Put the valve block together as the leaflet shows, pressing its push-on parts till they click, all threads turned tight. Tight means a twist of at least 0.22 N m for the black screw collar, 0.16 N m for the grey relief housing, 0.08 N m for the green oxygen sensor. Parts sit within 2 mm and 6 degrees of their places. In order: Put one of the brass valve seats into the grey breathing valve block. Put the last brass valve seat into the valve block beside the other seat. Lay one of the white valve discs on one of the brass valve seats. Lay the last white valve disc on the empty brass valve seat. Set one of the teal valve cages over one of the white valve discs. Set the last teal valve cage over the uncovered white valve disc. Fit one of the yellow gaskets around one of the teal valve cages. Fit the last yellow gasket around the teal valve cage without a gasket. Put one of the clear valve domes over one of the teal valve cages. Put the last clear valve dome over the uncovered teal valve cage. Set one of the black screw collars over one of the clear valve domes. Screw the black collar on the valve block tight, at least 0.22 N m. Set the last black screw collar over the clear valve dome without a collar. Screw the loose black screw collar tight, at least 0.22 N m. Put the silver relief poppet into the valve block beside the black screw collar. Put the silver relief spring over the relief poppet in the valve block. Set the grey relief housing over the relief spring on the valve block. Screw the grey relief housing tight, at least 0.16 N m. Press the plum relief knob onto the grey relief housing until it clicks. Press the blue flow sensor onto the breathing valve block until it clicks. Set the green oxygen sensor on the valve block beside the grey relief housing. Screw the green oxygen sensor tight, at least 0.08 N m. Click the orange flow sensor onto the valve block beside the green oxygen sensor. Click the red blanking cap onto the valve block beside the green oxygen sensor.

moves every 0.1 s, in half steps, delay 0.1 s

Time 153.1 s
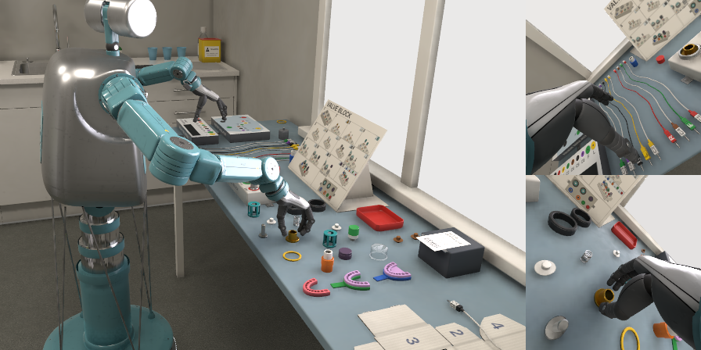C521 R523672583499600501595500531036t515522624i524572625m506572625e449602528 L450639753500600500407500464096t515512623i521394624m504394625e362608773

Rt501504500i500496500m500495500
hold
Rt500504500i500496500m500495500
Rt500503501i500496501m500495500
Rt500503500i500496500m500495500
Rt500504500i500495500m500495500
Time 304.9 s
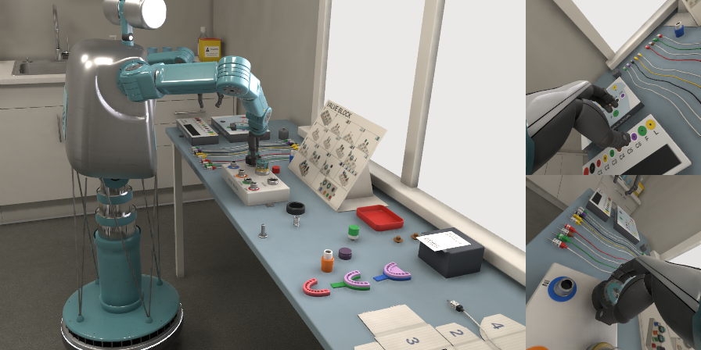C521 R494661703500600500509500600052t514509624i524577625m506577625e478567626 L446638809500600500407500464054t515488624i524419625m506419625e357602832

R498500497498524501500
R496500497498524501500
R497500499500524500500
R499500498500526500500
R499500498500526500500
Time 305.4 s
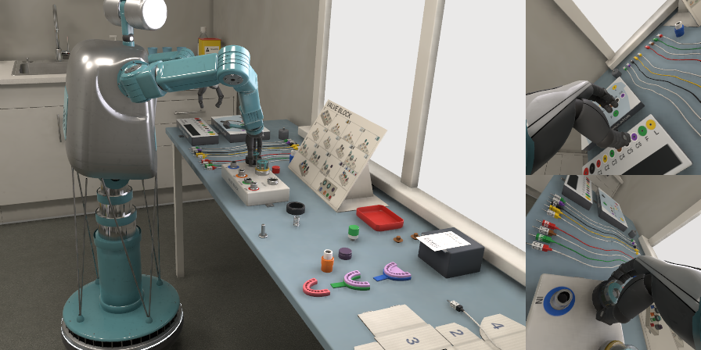C521 R494661703500600500530500595052t514510625i524577625m506577625e477570623 L446638809500600500407500464054t515488624i524419625m506419625e358602832

R499500498500536500500
R499502498498564501500t505521497
R501500497500594500500
R501500497500608500500
R501500497500610500500e519538558
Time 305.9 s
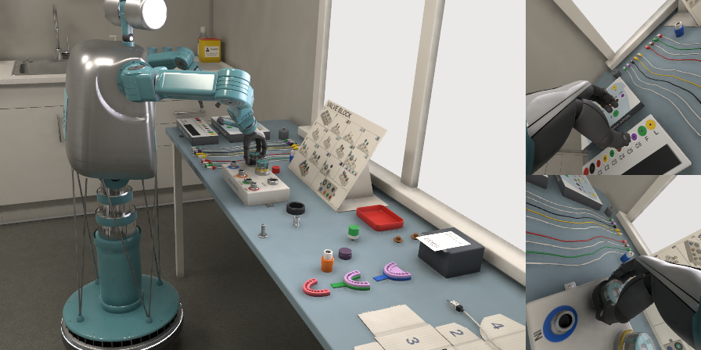C521 R494661703500600500576501565052t515510624i524577625m506577625e478584621 L446638809500600500407500464054t515488624i524419625m506419625e358602832

R499500498500608500500
R499500498499608498500e518528586
R498500497500608500500e513518593
R499500498498608501500
R497500499498608501500e501528584
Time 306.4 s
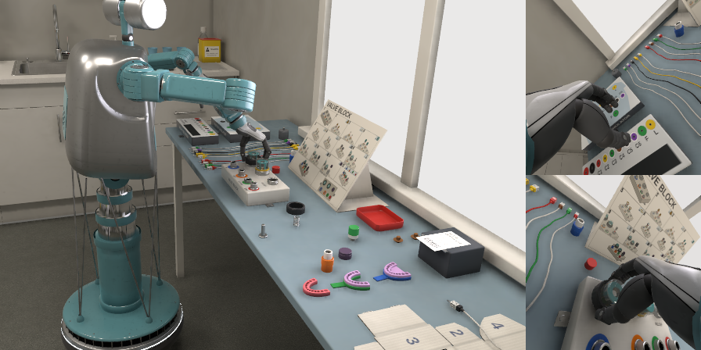C521 R495661702500600501597501476052t516510624i524577625m506577625e482590642 L446638809500600500407500464054t515488624i524419625m506419625e357602832

R497500499498596501500e498520570
R497498499498558501500
hold
R498498501498504501500t502521497i498489498
hold
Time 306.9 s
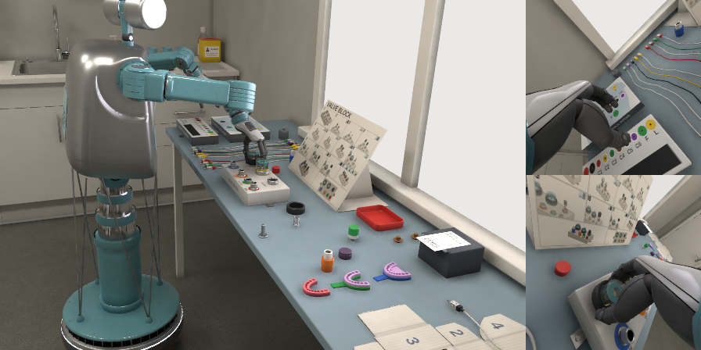C521 R495661702500600501571500429052t516510624i524577625m506577625e482592651 L446638809500600500407500464054t515488624i524419625m506419625e357602832

Rt501519498i498490499m500490498
R498498501500498500500t501509500i500495500m500495499
R498498501500496500500t501500500i501500500m500500499
R498500501500494500500t500499500i501501500m500501500
R498500501501492502500t500498500i500501500m500501500
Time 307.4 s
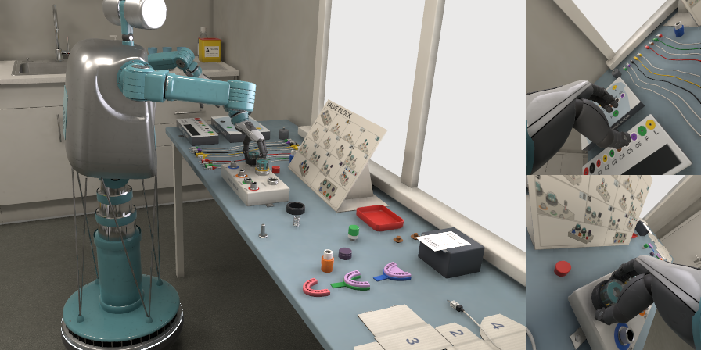C521 R494661702501600500572500430055t516509624i524579626m506578625e482592651 L446638809500600500407500464054t515488624i524419625m506419625e357602832

R500500500499488503500t500498500i500502500m500502500
R500500500498482501500t500496500i500503500m500503500
R501500502500454500500i500507500m500508500e502484476
R501500502500418500500t499500500m500506500
R500500500500396500500i500504500e499464425
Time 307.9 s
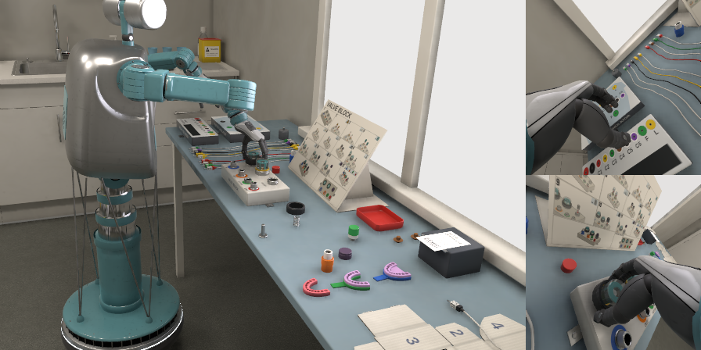C521 R495661703500600500587500451064t516505624i524584626m506584625e482589645 L446639809500600500407500464054t515488624i524419625m506419625e357602832

R500500500500388500500
R498500501501388502500e487470407
R498500501501388502500t500501500
R498500501501386502500e477470419
R498500501500388500500
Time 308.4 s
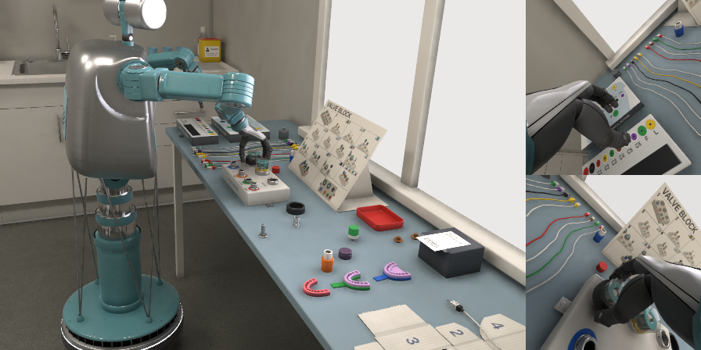C521 R494661703499600499588501547065t515507624i524587626m506586625e479581623 L446638809500600500407500464054t515488624i524419625m506419625e357602832

R501498502502412499500e488460475
R503498501503446501500
R503498501501466502500
R500500500501472502500
R500500500500474500500
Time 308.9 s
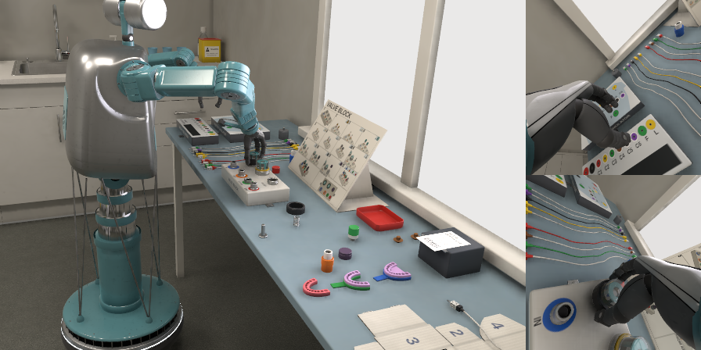C521 R494661703500600500545500589065t515507624i524587626m506586625e477573621 L446638809500600500407500464054t515488624i524419625m506419625e357602832

R498502501500474500500
R498500501500474500500
R498500501500472500500e500454541
R502500499500474500500e500476525 Le500498500
R503500501500474500500e503512496
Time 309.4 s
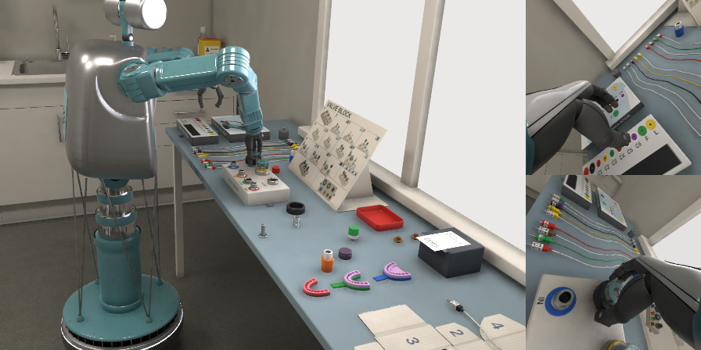C521 R494661703500600500522500597065t515507624i524587626m506586625e477564628 L446638809500600500407500464054t515488624i524419625m506419625e357602832

R500500500500474500500e502538476
R498500501500472500500
R497500499500472500500
R499498498500472500500
R499500498500474500500
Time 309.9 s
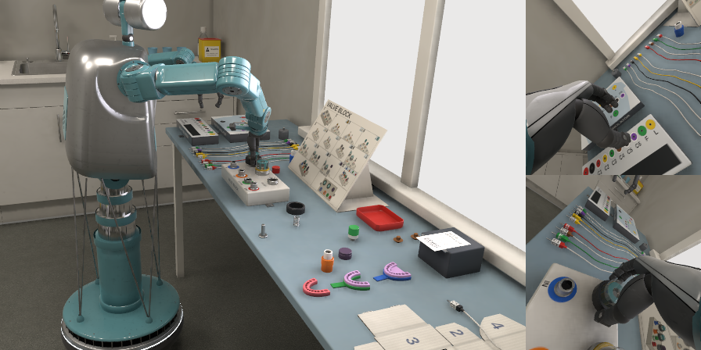C521 R494661703500600500499500600065t515507624i524587626m506586625e478576621 L446638809500600500407500464054t515488624i524419625m506419625e357602832

R500502500500474500500
R500502500500470500500
R500500500500442500500e507538517
R499500498500410500500
R497500499500390500500e519536574
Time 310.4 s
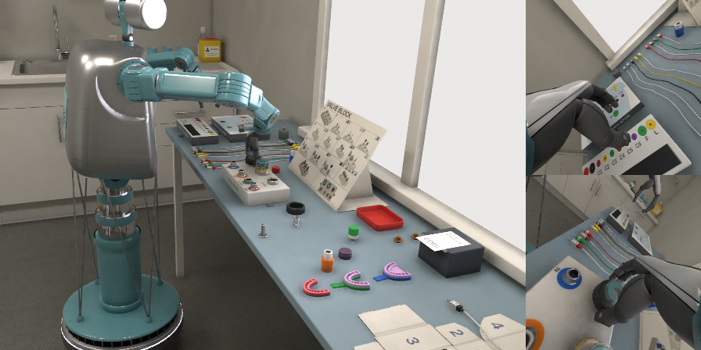C521 R494661703500600499462501592065t515507624i524587626m506586625e479586624 L446638809500600500407500464054t515488624i524419625m506419625e357602832

R497500499500386500500
R497498499500386500500e515514604
R499502498499386498500
R501502497499386498500
R501502497497386499500e494500600
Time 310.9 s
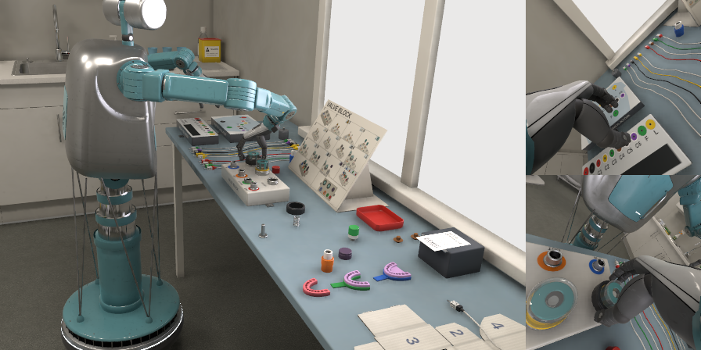C521 R493661703500600501401500517065t515507624i524587626m506586625e482591649 L446638809500600500407500464054t515488624i524419625m506419625e357602832

R501500497499386498500
R503498498498390497500
R503500496498426497500e495488540
hold
R502500499499494498500
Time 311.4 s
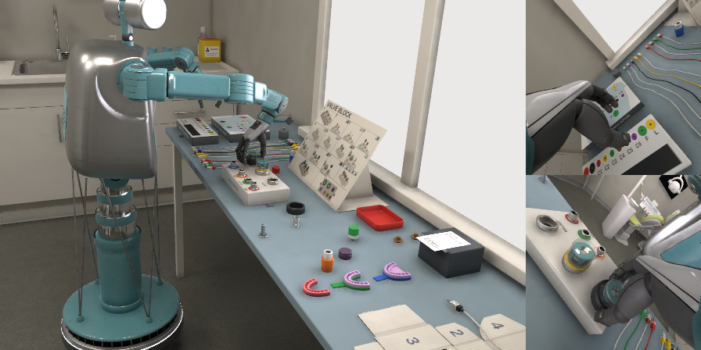C521 R493661702500600500421500439065t515507624i524587626m506586625e481589663 L446638809500600500407500464054t515488624i524419625m506419625e357602832

hold
hold
hold
hold
R501500497
hold
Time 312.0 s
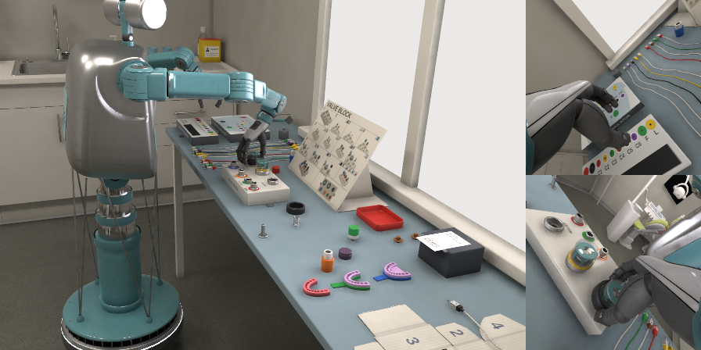C521 R493661702500600500422500438065t515507624i524587626m506586625e481589663 L446638809500600500407500464054t515488624i524419625m506419625e357602832

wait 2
Rt500505500i500496500m500495500
hold
Rt500500499m500495500
Rt500499500i500496500m500495500
Ri500495500m500495500
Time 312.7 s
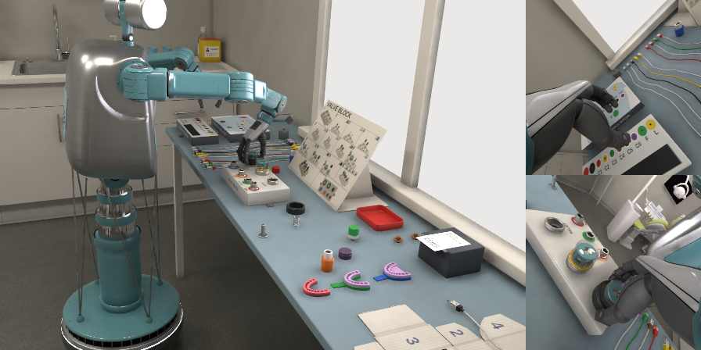C521 R494661702500600500422500438060t515508624i524583626m506581625e481589663 L446638809500600500407500464054t515488624i524419625m506419625e357602832

Rm500495500
Ri500495500m500495500
Ri500495500m501500500
Ri500494500m500501500
Rt500504500i499498499m500498499
Rt501512500i499495499m500493499
Rt501520499i499492499m500490498
R501500502500518500500t501522498i499489498m500490497
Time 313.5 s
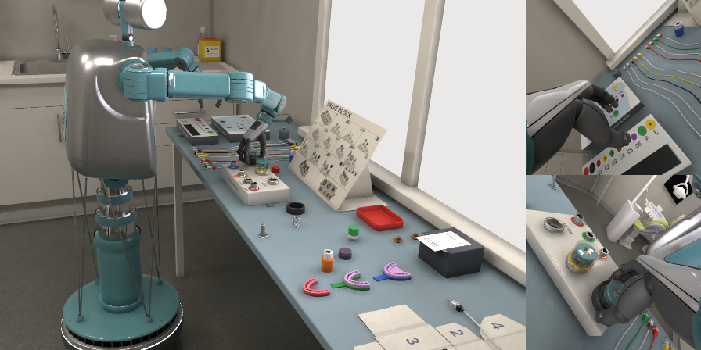C521 R493661702500600500422500438054t515508624i524576625m506577625e481589663 L446638809500600500407500464054t515488624i524419625m506419625e357602832

R501500502500558500500m500489497
R499500503500592500500i498488498e508508449
R499500503500606500500m499488497
R501500502500608500500e507498418
R501500502500608500500
